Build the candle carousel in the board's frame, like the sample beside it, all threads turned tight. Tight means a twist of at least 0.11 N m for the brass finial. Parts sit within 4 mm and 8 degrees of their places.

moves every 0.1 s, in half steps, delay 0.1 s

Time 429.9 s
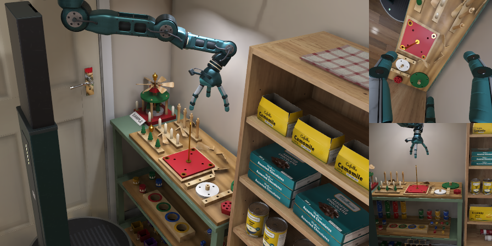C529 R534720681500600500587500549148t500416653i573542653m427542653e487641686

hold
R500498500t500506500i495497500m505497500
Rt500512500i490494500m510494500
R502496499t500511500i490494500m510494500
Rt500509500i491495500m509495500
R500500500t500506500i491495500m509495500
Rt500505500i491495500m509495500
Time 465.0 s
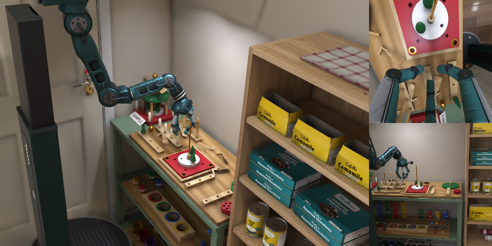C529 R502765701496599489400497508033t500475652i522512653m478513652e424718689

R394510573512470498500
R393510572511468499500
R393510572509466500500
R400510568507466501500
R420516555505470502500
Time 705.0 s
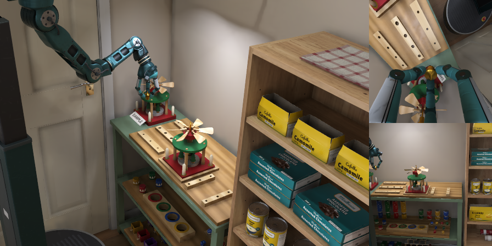C529 R465739738501600501412500547022t500481652i518510652m485508652e408695698

Ri486493493m511494494
Ri486494493m511494494
Ri486494493m511495494
Ri486494493m511495494
Ri486494493m511495494
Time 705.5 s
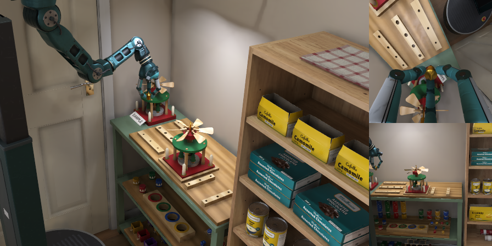C529 R466740739500600500412500547022t500481652i518510652m485508652e408695698

Ri486494493m511495494
Ri486494494m511495495
Ri486494494m511495495
Ri486494494m511495495
Ri486494493m512495494
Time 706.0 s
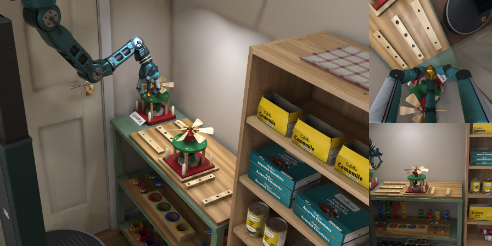C529 R467740739500600500412500547022t500481652i518510652m485509652e408695698

Ri486494493m512495494
Ri486494493m512495494
R502498499i486494493m512495494
R513490482500496500500i486494493m512495494
R527478458501490502500i486494493m512495494
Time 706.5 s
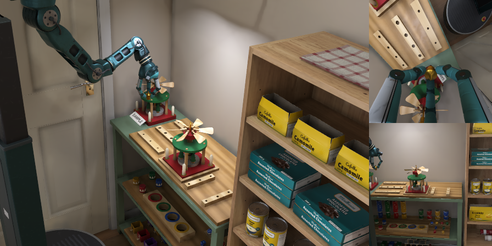C529 R467740739500600500411500546022t500481652i518510652m485509652e408695698

R545474428502482504500i486494493m512495494
R560478406502478504500i486494494m511495495
R570484394501478502500i486494494m511495495
R571486396500480500500i486494494m511495495
R570486398499482498500i486494493m512495494
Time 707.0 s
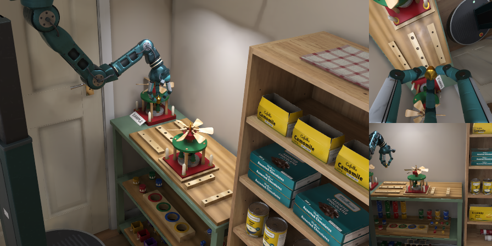C529 R481735718498600501405498531022t500481652i518510652m485509652e413697688

R571484400499484498500i485494493m512495494
R570480398499486498500i485494493m511495495
R570480398499488498500i485495493m511495495
R570480398499490498500i485495493m511495495
R569478401498490496500i485495493m512495494
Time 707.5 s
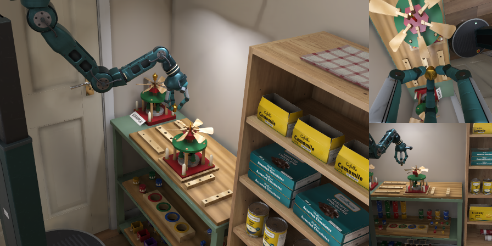C529 R500730691498600500402498518022t500481652i518510652m485509652e423694677

R562482409498490496500i485495493m512495494
R554486423499492498500i485495493m511495495
R538494445499494498500i485495493m511495495
R525498466i485495493m511495495
R511504483500498500500i485495493m511495495
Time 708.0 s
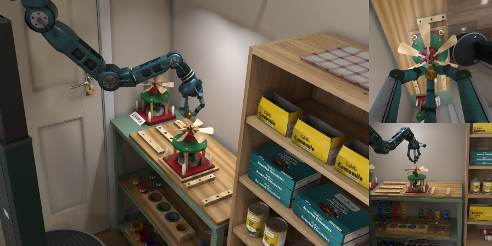C529 R514727672500600500401500511022t500481652i518510652m485509652e433688667

R505504493502498499500i485495493m511495495
R501504497i485495493m511495495
Ri485495494m512495495
R498500501i485495494m512495495
Ri485495493m511495494
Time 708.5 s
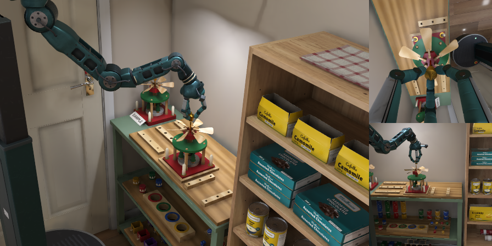C529 R515728670500600500401500510022t500481652i518510652m485509652e434687666

Ri485495493m511495494
Ri485495493m511495494
Ri485495493m511496495
Ri485495493m511496495
Ri485495493m511496495
R501502502i485495493m511496495
R500504504i485495493m511495495
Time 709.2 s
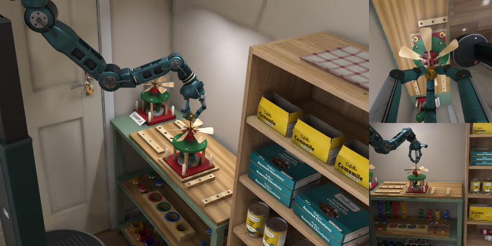C529 R515728670500600500401500510022t500481652i518510652m485509652e434687666

R500506504i485495493m511495495
R499508503i485495493m512495495
R500514500i485495493m512495495
R500518500i485495493m512495494
R499516498i485495493m512495494
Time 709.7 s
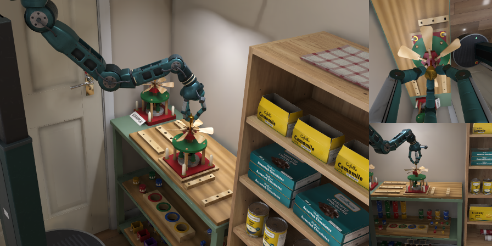C529 R515731671500600500401500510022t500481652i518510652m485509652e434687666

R500508500i485495493m512495494
Ri485495493m512495494
Ri485495493m512495494
Ri485496493m512495494
Ri485496493m512495494
R500500500500504500500i485496493m512495494
R500500500500534500500i485496493m512495494
